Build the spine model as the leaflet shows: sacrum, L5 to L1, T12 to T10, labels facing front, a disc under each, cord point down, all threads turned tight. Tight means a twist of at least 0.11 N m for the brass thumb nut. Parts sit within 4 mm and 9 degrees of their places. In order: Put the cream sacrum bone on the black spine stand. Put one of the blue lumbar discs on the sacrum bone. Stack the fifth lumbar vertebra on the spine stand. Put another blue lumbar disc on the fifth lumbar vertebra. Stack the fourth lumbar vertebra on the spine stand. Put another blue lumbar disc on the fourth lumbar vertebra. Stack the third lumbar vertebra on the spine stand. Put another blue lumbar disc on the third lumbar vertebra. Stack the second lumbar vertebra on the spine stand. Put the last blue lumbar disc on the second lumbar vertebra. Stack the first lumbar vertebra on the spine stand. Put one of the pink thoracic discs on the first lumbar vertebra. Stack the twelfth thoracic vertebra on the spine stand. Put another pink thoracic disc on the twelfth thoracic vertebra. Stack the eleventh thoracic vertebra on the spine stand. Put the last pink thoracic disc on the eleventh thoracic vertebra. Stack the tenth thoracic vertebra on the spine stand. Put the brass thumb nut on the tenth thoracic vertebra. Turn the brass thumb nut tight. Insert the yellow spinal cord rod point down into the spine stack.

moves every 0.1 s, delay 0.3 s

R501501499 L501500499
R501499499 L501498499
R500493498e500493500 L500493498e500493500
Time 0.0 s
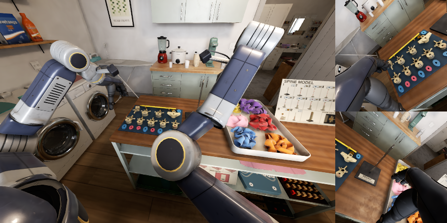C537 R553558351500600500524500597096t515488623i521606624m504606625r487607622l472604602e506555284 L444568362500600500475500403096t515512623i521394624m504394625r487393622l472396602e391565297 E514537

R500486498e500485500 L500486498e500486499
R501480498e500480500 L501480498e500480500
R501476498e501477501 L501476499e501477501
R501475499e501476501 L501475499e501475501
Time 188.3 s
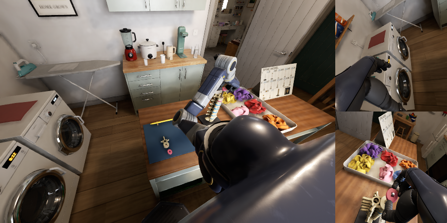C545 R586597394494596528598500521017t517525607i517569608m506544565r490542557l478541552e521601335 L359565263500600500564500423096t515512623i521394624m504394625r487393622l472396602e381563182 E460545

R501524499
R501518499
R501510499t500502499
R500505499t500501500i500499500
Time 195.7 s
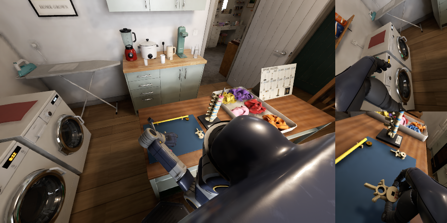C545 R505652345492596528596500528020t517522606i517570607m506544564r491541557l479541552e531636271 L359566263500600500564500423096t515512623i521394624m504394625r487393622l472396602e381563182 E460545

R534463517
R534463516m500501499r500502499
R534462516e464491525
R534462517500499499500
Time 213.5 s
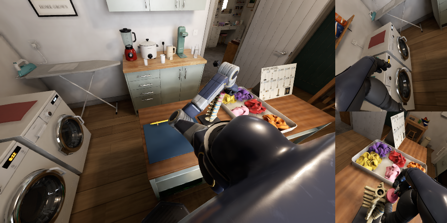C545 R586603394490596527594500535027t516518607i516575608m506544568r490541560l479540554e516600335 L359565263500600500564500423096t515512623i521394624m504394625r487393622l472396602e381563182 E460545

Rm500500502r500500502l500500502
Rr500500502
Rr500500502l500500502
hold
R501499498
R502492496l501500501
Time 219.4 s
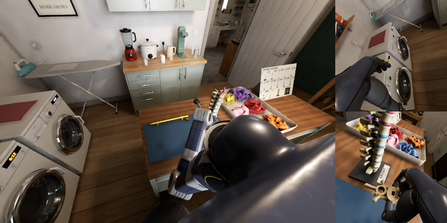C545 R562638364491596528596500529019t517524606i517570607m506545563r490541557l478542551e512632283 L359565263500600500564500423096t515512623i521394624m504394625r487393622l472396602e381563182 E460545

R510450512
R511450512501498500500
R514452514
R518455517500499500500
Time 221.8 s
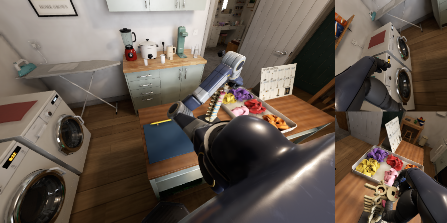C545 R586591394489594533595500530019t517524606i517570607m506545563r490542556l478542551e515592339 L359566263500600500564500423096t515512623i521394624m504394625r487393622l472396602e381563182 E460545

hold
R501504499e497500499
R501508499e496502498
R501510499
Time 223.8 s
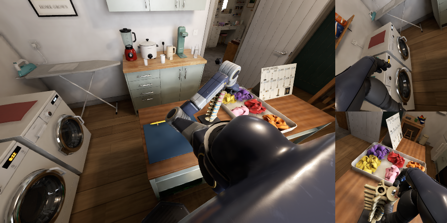C545 R586599394489594534595500530027t516517606i516576607m506543569r490541561l479539554e513597336 L359565263500600500564500423096t515512623i521394624m504394625r487393622l472396602e381563182 E460545

Rm500501503l500500502
Rm500501504r500500501
Rm500501504l500500502
hold
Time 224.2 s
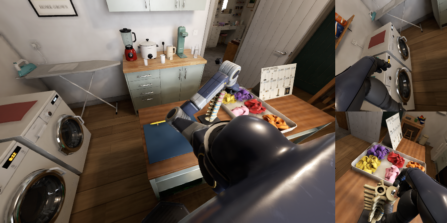C545 R586599394489594534595500530027t516517606i516576607m506543572r490540565l478539557e513597336 L359565263500600500564500423096t515512623i521394624m504394625r487393622l472396602e381563182 E460545

R501498501m499501503l500500502e500496500 L501496500e500495500
R501491501m499501503e500488500 L501488500e500488500
R501482500m500500501l501500501e500481500 L501481499e500481501
R501476498m500500499e500476501 L501476498e500477501
R501473498m500499498e500475502 L501474498e499475501
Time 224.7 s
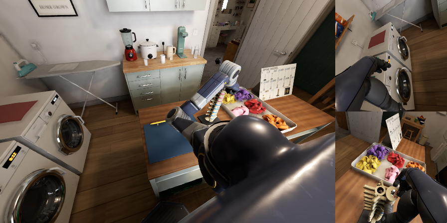C545 R586599394489594534595500530028t516517606i516576607m506544576r490540566l478539559e513596336 L359565263500600500564500423096t515512623i521394624m504394625r487393622l472396602e381561182 E460545

R500477499e500478501 L501478499e500477501
R500481500e500480500 L501481500e500480500
R501482499e500480500 L501481500e500480500
R501482499e500480500 L501481499e500480500
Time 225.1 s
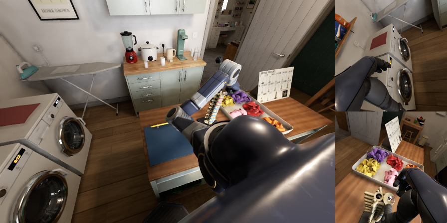C545 R586597394489593534595500530028t516517606i516576607m506544575r490540566l479539560e513595336 L359564263500600500564500423096t515512623i521394624m504394625r487393622l472396602e381560182 E460545

R501484499e500482499 L501484498e500482499
R501490499e499487497 L501490498e501488498
hold
hold
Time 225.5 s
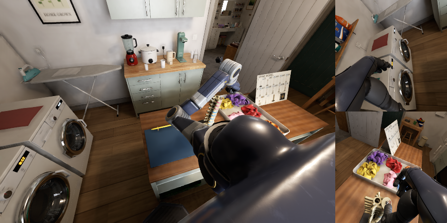C545 R586598394489594534595500530028t516517606i516576607m506543575r490540566l479539560e513596336 L359564263500600500564500423096t515512623i521394624m504394625r487393622l472396602e381561182 E460545

hold
hold
hold
Rt500500501i500501502 L501500499
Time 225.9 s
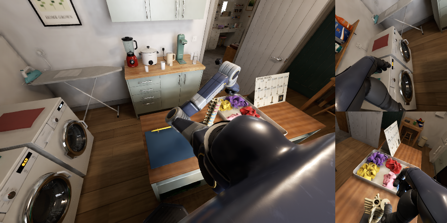C545 R586600394489594534595500530028t516517606i516576607m506543575r490540566l479539560e513597335 L359566263500600500564500423096t515512623i521394624m504394625r487393622l472396602e381563182 E460545

Rt501496507i500506509m500501509
Rt503487515i502517516m499511531
Rt499478516i503524514m499540547
Rt497477509i505518507m500553540
Rt497483502i506508502m501550520
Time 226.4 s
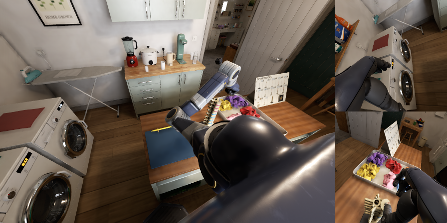C545 R586600394489594534595500530032t517515611i516581614m506543580r490540566l479539560e513597336 L359566263500600500564500423096t515512623i521394624m504394625r487393622l472396602e381563182 E460545

Ri505504500m502529503
Rm501514499
Ri501502499
Rm500502500
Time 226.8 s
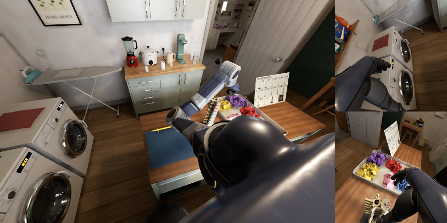C545 R586600394489594534595500530096t515490623i522603625m505598626r490540566l479539560e513597336 L359566263500600500564500423096t515512623i521394624m504394625r487393622l472396602e381563182 E460545

R496501498t500507501i500493501m500491500
R488501495499500500500t500511501i500489500m500488500
R478502491497500499500t500513501m500488500
R466507488496501499500t500512500m500488500
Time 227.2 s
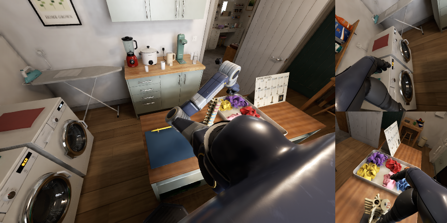C545 R586600394489594534595500530096t515488623i523602625m506606625r490540566l479539560e513597336 L359566263500600500564500423096t515512623i521394624m504394625r487393622l472396602e381563182 E460545

R460517490495501498500t500512500i500493499m500488500
R463530495494500498500t500513500i500489500m500488500
R470541499493500499500t500513500i500488500m500488500
R476547503494500499500t500511500i500488500m500489500
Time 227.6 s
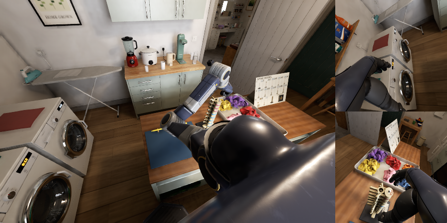C545 R574602391491595530596500529072t515504624i523591625m506590625r490540566l479539560e507601331 L359566263500600500564500423096t515512623i521394624m504394625r487393622l472396602e381563182 E460545

R480548505494500498500t500502500i500499500m500498500
R481549505494501499500t501514498i500493499m500493498r500500498l500500498
R481549505495501499500t500502500i500496500m500498500r500500501l500499500
R481548505495500498500t500510498i500493499m500493499r500500499l500500499
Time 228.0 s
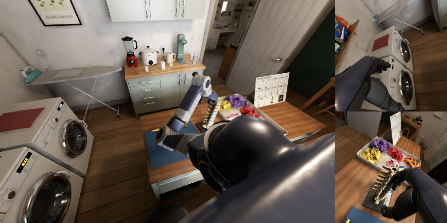C545 R560622391494598520596500529043t515518624i523577625m506575625r490540566l479539560e501613317 L359566263500600500564500423096t515512623i521394624m504394625r487393622l472396602e381563182 E460545

R481548505495500499500t499496501i500499501m500500501r500500501l500500501e499508488
R481549506495500499500
R481549506495500498500
R481549506495500498500
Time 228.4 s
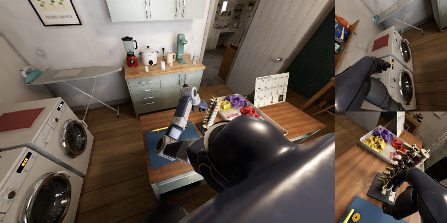C545 R553641393497599513596500528031t515525623i523572625m506571625r490540565l479539559e501618311 L360566263500600500564500423096t515512623i521394624m504394625r487393622l472396602e381563182 E460545

R482548505495501499500
R484547504496501499500
R487541503497500499500
R493531501
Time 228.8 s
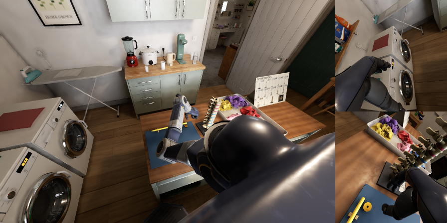C545 R543665396499600504596500528037t515521625i523573626m506572625r490540566l479539560e502620309 L360565263500600500564500423096t515512623i521394624m504394625r487393622l472396602e381563182 E460545

R498520501
hold
R501502499
hold
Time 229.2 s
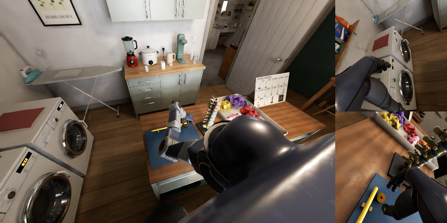C545 R539679397500600501596500527037t515521625i523573626m506572625r490540566l479539560e505620310 L360565263500600500564500423096t515512623i521394624m504394625r487393622l472396602e381563182 E460545

hold
R500506500
R501513500
R501517500
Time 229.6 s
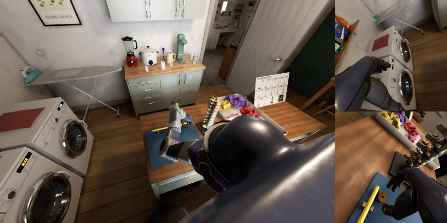C545 R539679397500600501596500528037t515521625i523573626m506572625r490540566l479539560e505620310 L360565263500600500564500423096t515512623i521394624m504394625r487393622l472396602e381563182 E460545

R501517500
R500513500
R501509499
hold
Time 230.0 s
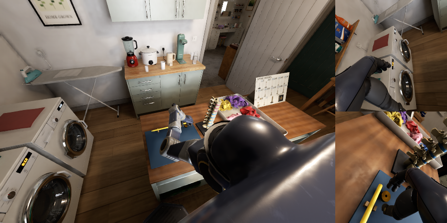C545 R539685397500600501596500528037t515521625i523573626m506572625r490540566l479539560e506620311 L360565263500600500564500423096t515512623i521394624m504394625r487393622l472396602e381563182 E460545

hold
Rt500505500i500494500m500496500
Rt500511500i500493500m500489500
Rt500508500i500493499
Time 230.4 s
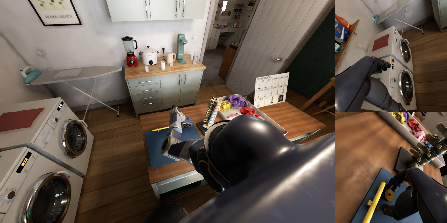C545 R540688397500600501596500528037t515521625i523573626m506572625r490540566l479539560e507620312 L360565263500600500564500423096t515512623i521394624m504394625r487393622l472396602e381563182 E460545

Rt500506500i500493500m500495500
Rt500502499i500497499m500499499
Rt501507498i500496499m500498498r500500499l500500499
Rt501511497i499496498m500496498r500500497l501500497
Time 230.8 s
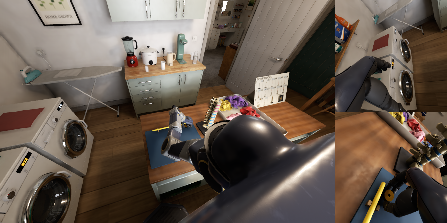C545 R540687397500600501596500528023t515528625i524566626m506564626r490540566l479539560e507620312 L360565263500600500564500423096t515512623i521394624m504394625r487393622l472396602e381563182 E460545

Rt501509498m500497499
Rt501509498m500496499r500500497
Rr500500497l500500497
hold
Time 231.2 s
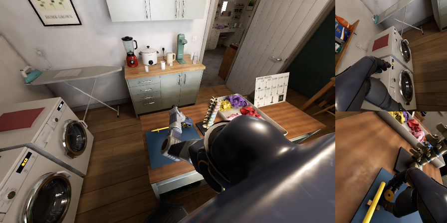C545 R539688397500600501596500528021t515529624i524565625m506564625r490540564l479539558e507620311 L360565263500600500564500423096t515512623i521394624m504394625r487393622l472396602e381563182 E460545

R500496500r500500497
R501489500r500500497l500501498
R502479500500498500500e492498497
R504471500499495500500
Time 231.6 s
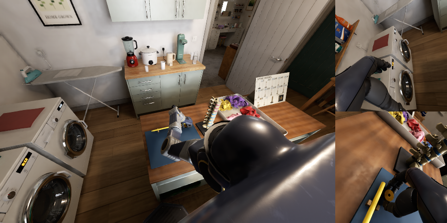C545 R539687397500600501596500528021t515528624i524565625m506564625r491540560l479539555e507620311 L360565263500600500564500423096t515512623i521394624m504394625r487393622l472396602e381563182 E460545

R506468500500489500500r499501499l500501498
R509469500500484500500
R511471500500482500500
R510474501500482500500r500502499
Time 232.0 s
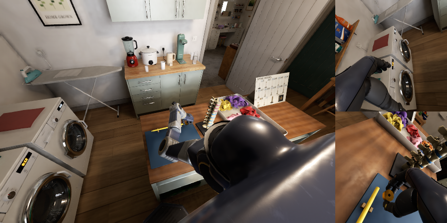C545 R540677397500600500594500533021t515528624i523565625m506564625r491540558l479540553e505620310 L360566263500600500564500423096t515512623i521394624m504394625r487393622l472396602e381563182 E460545

R510476501500482500500
R510477501500482500500
R510478500500482500500
R510478500500481500500
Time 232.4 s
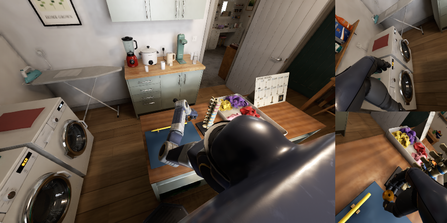C545 R544665398500600500582500557021t515528624i523565625m506564625r490542557l478541551e504622306 L360566263500600500564500423096t515512623i521394624m504394625r487393622l472396602e381563182 E460545

R509478501500481500500
R509478501500482500500
R509478501500482500500
R510479500500482500500
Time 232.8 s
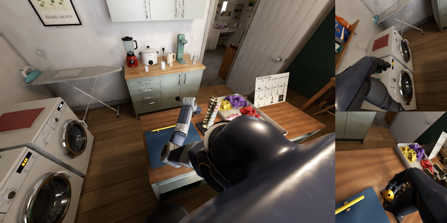C545 R548655398500600500563500577021t515528624i523565625m506564625r490542557l478541551e507623306 L360566263500600500564500423096t515512623i521394624m504394625r487393622l472396602e381563182 E460545

R509479500500482501500e505493515
R509479500500482501500e505491517
R509478501500481500500
R509478500500481500500
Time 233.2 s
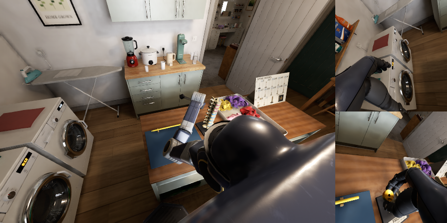C545 R552644399500600500537500593021t515528624i523565625m506564625r490542557l478541551e510621311 L359566263500600500564500423096t515512623i521394624m504394625r487393622l472396602e381563182 E460545

R509478500500482500500
R510478501500482500500
R510479501500482500500
R510479500500482500500
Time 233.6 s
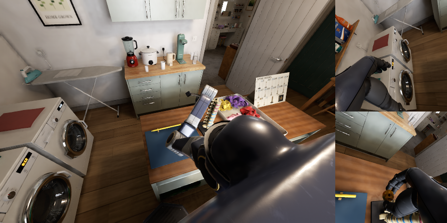C545 R555635399500600500513500599021t515528624i523565625m506564625r490542557l478541551e513618317 L359566263500600500564500423096t515512623i521394624m504394625r487393622l472396602e381563182 E460545

R511479500500482501500
R511480500500482501500
R513481500500482500500
R514482500500482500500
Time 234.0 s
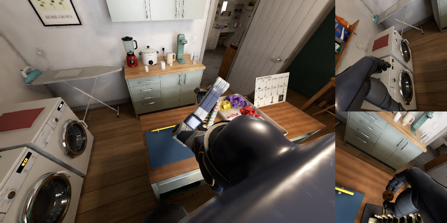C545 R560624400500600500482500598021t515528624i523565625m506564625r490542557l478541551e521611328 L359566263500600500564500423096t515512623i521394624m504394625r487393622l472396602e381563182 E460545

R515484499500482500500
R516485499500482500500t500510497i500495499m500495498r500501499l500501500
R518486499500482501500m500496498
R519488499500482501500
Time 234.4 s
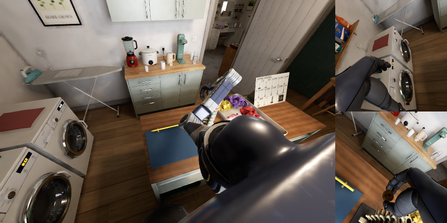C545 R565617400500600500459500591021t515528624i523565625m506564625r490542557l478541551e528605334 L359566263500600500564500423096t515512623i521394624m504394625r487393622l472396602e381563182 E460545

R520490499501482500500m500495498
R520491498501482500500t501511497i499494499m499494498
R521493498500482500500
R521495498500484500500
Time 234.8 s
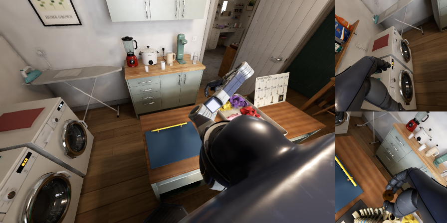C545 R572611400500600499436500577021t514529624i524565625m507565625r490543556l478542551e540596339 L359566263500600500564500423096t515512623i521394624m504394625r487393622l472396602e381563182 E460545

R514497498500490500500t502512497m500494498
hold
Rt502510498m500495499
Rt501508498i499496499m500496499
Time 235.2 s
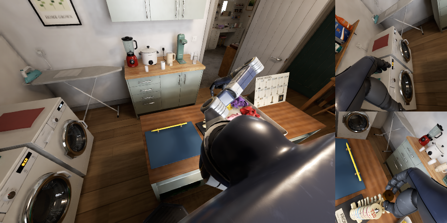C545 R581608399500600499419500558020t514529624i524565626m506564625r490543556l478542551e553587340 L359565263500600500564500423096t515512623i521394624m504394625r487393622l472396602e381563182 E460545

hold
hold
R511499498500493500500
R519498498500486500500
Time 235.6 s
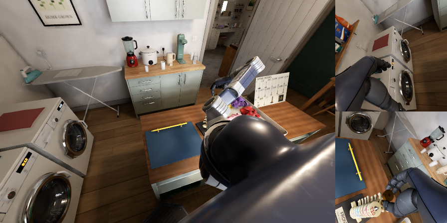C545 R581608399500600499418500557021t515529624i524565626m506564625r490543556l478542551e555586340 L359566263500600500564500423096t515512623i521394624m504394625r487393622l472396602e381563182 E460545

R519498498501487501500
R514500498501491501500t501510497i499495498m500495498
R507500498500495500500t501509498m500496498
Rt501508498
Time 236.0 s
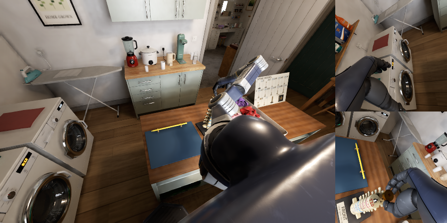C545 R587608399500600500410500544021t515529624i524565626m506564625r490543556l478542551e563578339 L359565263500600500564500423096t515512623i521394624m504394625r487393622l472396602e381563182 E460545

R500500499i499496499
hold
R500501498
R498501492
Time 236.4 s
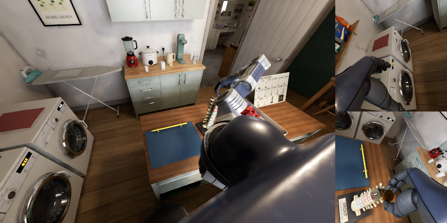C545 R589608399500600499408500540021t515528624i524565625m506564625r490543556l478542551e566575339 L359566263500600500564500423096t515512623i521394624m504394625r487393622l472396602e381563182 E460545

R496501487500501500500e492519499
R497504487e504525491
R497507490e515526484
R497509494e513518487
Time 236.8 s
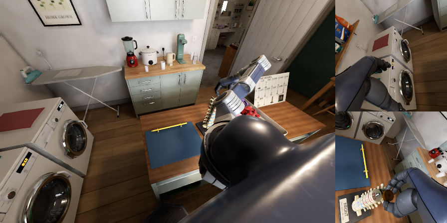C545 R588608396500600500409500541021t515528624i524565625m506564625r490543556l478542551e563580339 L359565263500600500564500423096t515512623i521394624m504394625r487393622l472396602e381563182 E460545

R499507497t500510498i499495499
R500504499500500501500t500509498
Rm500497499
hold
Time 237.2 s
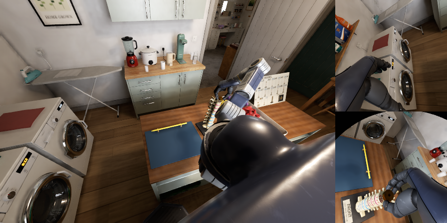C545 R586610394500600499409500541021t515528624i524565625m506564625r490543556l478542551e567587334 L359565263500600500564500423096t515512623i521394624m504394625r487393622l472396602e381563182 E460545

hold
R501502499
R500504499
R500505499
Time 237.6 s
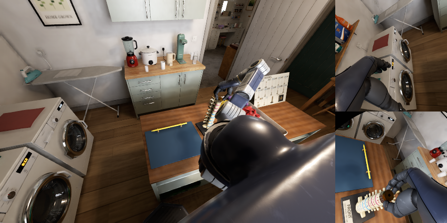C545 R586611394499600499409500541021t515529624i523565626m506564625r490543556l478542551e568588334 L359565263500600500564500423096t515512623i521394624m504394625r487393622l472396602e381563182 E460545

R500504499501503500500
R501502499501520499500
R501502498500538499500
R501502498500549500500t501511497m500495498
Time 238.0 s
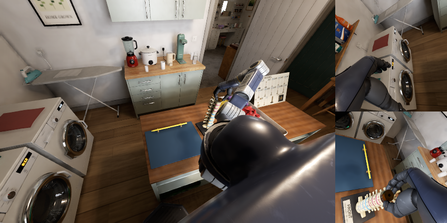C545 R586612394499600499409500542021t515528624i523565626m506564625r490543556l478542551e568588334 L359565263500600500564500423096t515512623i521394624m504394625r487393622l472396602e381563182 E460545

R501502498500553501500t501512497i499494498
R501502498499555500500
R500502498499556500500
R500502497500556500500
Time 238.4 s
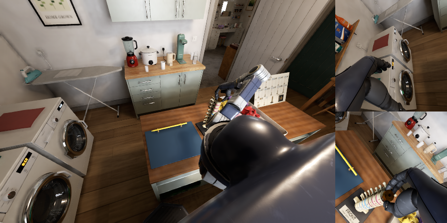C545 R587613394500600500456500590021t514529624i524565625m506564625r490543556l478542551e557605329 L359565263500600500564500423096t515512623i521394624m504394625r487393622l472396602e381563182 E460545

R500502497500555500500
R500502498499555500500
R500502498499555500500
R500502498499556500500
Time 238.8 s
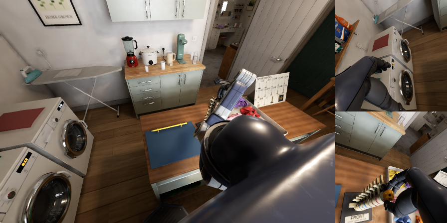C545 R586613393499600501537500593020t514530624i524565625m506565625r490543556l478542551e543614325 L359565263500600500564500423096t515512623i521394624m504394625r487393622l472396602e381563182 E460545

R499502498499555500500t502509498
R500501498499539499500t501504499i500497499m500497499
R500501498499517499500t499500500i500501500m500501500
Rt499498500i500502500m500502500
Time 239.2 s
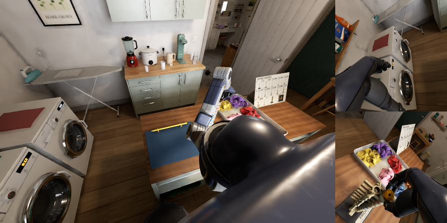C545 R586613393499600501589500545020t514530624i524566625m506565625r490543556l478542551e537613327 L359566263500600500564500423096t515512623i521394624m504394625r487393622l472396602e381563182 E460545

Rt499497500i499503500m500503500
Rm500503500
Rt500498500i500501500m500502500
hold
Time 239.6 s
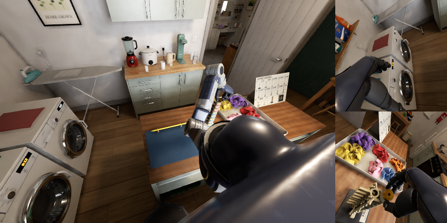C545 R586613393501600500598499521025t514528624i524569625m506567625r490543556l478542551e534609330 L360565263500600500564500423096t515512623i521394624m504394625r487393622l472396602e381563182 E460545

hold
hold
R501500499500477501500
R502500499500454501500
R503500499501445500500t500499500r500499502l500499501
